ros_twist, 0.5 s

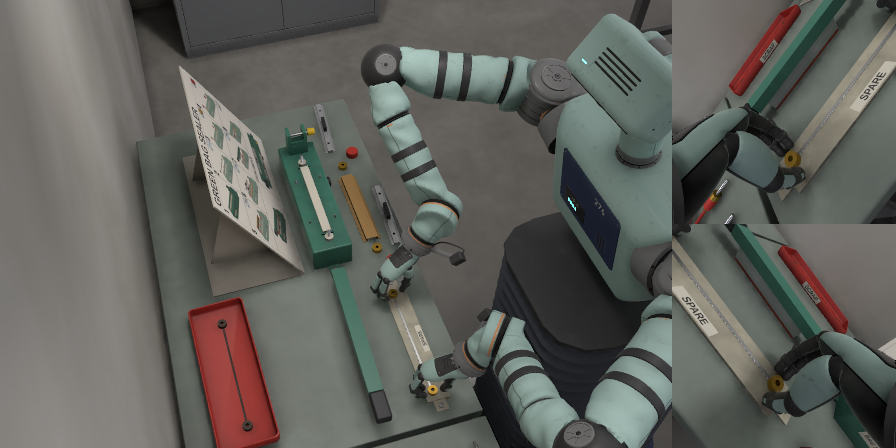R 413 -108 17, 0 0 -100, 98 17 0, 25, tips 12 21 104, 18 59 106, 4 58 105. L 413 114 17, 0 0 -100, -98 18 0, 25, tips 12 -21 104, 18 -59 106, 3 -59 105. Base. Camera 732 689 1245, -16 -62 -76, -96 28 -3

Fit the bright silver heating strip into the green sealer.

right_twist: {linear: {x: 0.000, y: 0.000, z: 0.000}, angular: {x: 0.00, y: 0.00, z: 0.00}}
right_gripper: {position: 0.018}
right_thumb: {thumb_x: 0.000, thumb_y: 0.014, thumb_z: 0.000}
right_index: {index_x: 0.000, index_y: -0.003, index_z: 0.000}
right_middle: {middle_x: 0.000, middle_y: -0.002, middle_z: 0.000}
left_twist: {linear: {x: 0.000, y: 0.000, z: 0.000}, angular: {x: 0.00, y: 0.00, z: 0.00}}
left_gripper: {position: 0.016}
left_thumb: {thumb_x: 0.000, thumb_y: -0.016, thumb_z: -0.001}
left_index: {index_x: 0.000, index_y: 0.002, index_z: 0.000}
left_middle: {middle_x: 0.001, middle_y: 0.002, middle_z: -0.001}
cmd_vel: {linear: {x: 0.000, y: 0.000}, angular: {z: 0.000}}
